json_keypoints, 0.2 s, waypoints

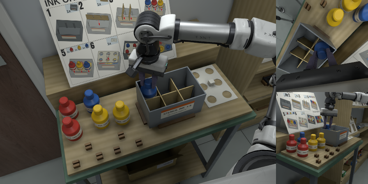R 664 101 142, 0 0 -100, 54 84 0, 29. Camera 199 205 716, 60 -9 -79, -20 -98 -5
{"arm": {"points": [663.9, 100.9, 262.2, 650.9, 80.3, 142.1, 677.2, 121.8, 142.2]}}

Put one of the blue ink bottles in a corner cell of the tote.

{"arm": {"points": [663.7, 100.7, 244.2, 658.7, 92.6, 124.1, 669.4, 109.5, 124.2]}}
